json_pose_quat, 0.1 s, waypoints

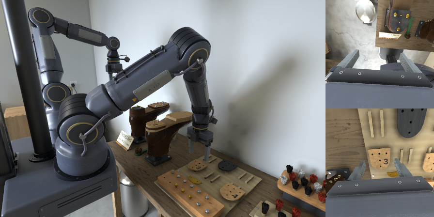R 518 -235 67, 0 0 -100, -1 -100 0, 78. L 364 257 341, 0 0 -100, 0 -100 0, 110. Base. Camera -43 -671 473, 61 75 -27, 78 -63 0
{"right": {"position": [0.518, -0.235, 0.067], "rotation": [0.001, -1.000, 0.004, 0.002], "gripper": 0.078}, "left": {"position": [0.364, 0.257, 0.341], "rotation": [0.000, 1.000, 0.000, -0.001], "gripper": 0.110}, "base": [0.000, 0.000, 0.000]}

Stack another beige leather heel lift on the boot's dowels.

{"right": {"position": [0.518, -0.235, 0.054], "rotation": [0.002, -1.000, 0.003, 0.002]}, "left": {"position": [0.363, 0.258, 0.341]}}
